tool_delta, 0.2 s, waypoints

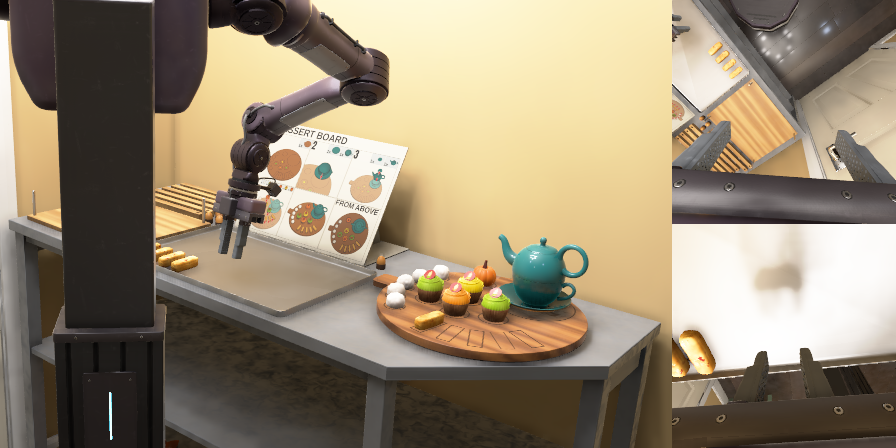R -194 593 1731, -16 97 -19, 76 0 -65, 32. L -610 73 1822, 0 100 0, -99 0 -16, 110. Base. Camera 665, 2 29 96, 100 -5 0

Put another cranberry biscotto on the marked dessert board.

R491448503499501498500 L500500500500500500500 B500500500
